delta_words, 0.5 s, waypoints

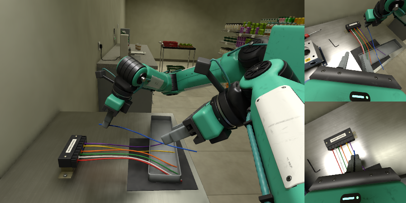R -139 319 573, -41 91 6, 16 1 99, 3. L 59 220 362, -62 67 42, 56 0 83, 40. Camera 441, 2 37 93, 100 -6 0

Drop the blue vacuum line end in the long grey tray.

R right 91 up 22 away 88 cw 35 close 3 L right 0
